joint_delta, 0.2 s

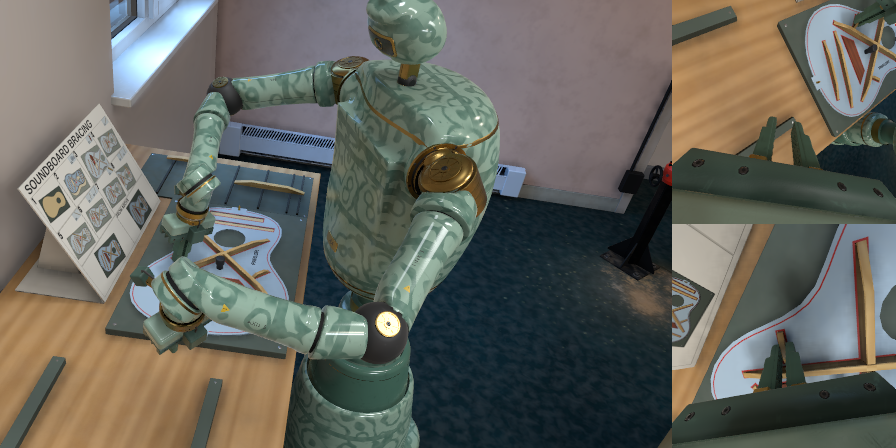R joints 77 30 -101 98 -146 90 117, 464 -134 35, 17 -8 -98, -91 -39 -13, 7. L joints 61 44 -47 80 125 -115 1, 524 263 168, -4 -43 -90, -90 -38 23, 22. Torso joints 387. Base. Camera 647 1027 940, -37 -75 -55, -93 34 15

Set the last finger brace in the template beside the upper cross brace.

R509464501430569534437493 B500500500
